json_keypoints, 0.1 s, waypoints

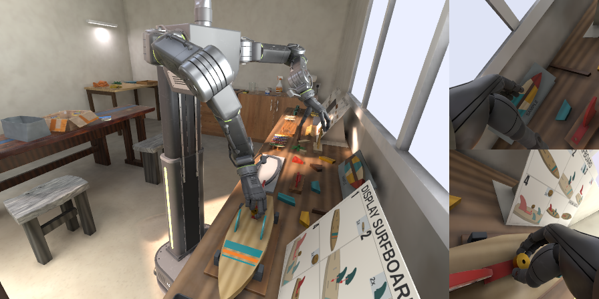R 442 -146 70, 0 0 -100, 88 -47 0, 20, tips 11 23 104, 20 54 105, 5 57 105, -9 36 47, -18 35 43. L 433 254 260, -1 0 -100, -100 -2 1, 81, tips 13 10 103, 18 -89 104, 3 -90 105, -11 -90 102, -24 -88 86. Base. Camera 737 -643 517, -61 69 -39, 75 66 2
{"right": {"points": [442.0, -146.4, 189.6, 424.9, -136.9, 69.5, 460.0, -155.7, 69.6], "thumb": [11.1, 22.9, 103.8], "index": [19.9, 54.0, 105.1], "middle": [5.0, 56.6, 105.3], "ring": [-8.8, 36.0, 47.3], "little": [-18.2, 34.6, 42.7]}, "left": {"points": [433.9, 254.6, 380.5, 383.0, 253.6, 260.7, 483.5, 255.1, 260.2], "thumb": [12.7, 10.4, 103.3], "index": [17.7, -89.0, 104.3], "middle": [3.3, -89.5, 105.2], "ring": [-10.5, -90.1, 102.1], "little": [-23.6, -87.9, 85.7]}, "base": [0.0, 0.0, 0.000]}

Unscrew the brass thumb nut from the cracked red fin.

{"right": {"points": [440.7, -147.9, 193.1, 423.9, -136.5, 73.1, 458.1, -159.5, 73.2], "thumb": [10.9, 22.7, 104.2], "index": [19.9, 55.0, 105.1], "middle": [5.0, 56.8, 105.8], "ring": [-8.1, 35.4, 47.0], "little": [-17.9, 34.7, 42.7]}, "left": {"points": [433.9, 254.4, 380.5, 383.0, 253.4, 260.8, 483.6, 255.0, 260.2]}, "base": [0.7, 0.5, 0.001]}
